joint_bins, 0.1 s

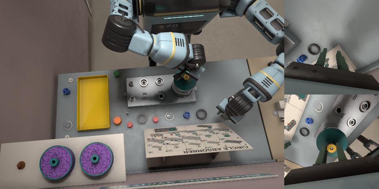R joints 145 7 -116 111 119 -62 129, 362 11 189, 1 0 -100, -65 -76 0, 28. L joints 115 33 -106 88 -85 77 4, 541 184 90, 0 0 -100, 77 64 0, 31. Torso joints 459. Base. Camera 736 -205 1133, -31 0 -95, 7 100 -2

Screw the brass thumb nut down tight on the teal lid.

131 127 125 128 131 131 152 89 128 128 128 128 128 128 128 72 128 128 128 128
